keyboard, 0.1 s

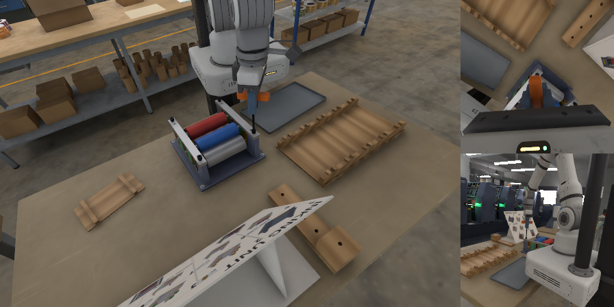R 26 357 491, -1 100 1, -25 1 -97, 17. Base. Camera 552, -7 73 68, 100 9 0

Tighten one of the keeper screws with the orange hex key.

> e12 x17
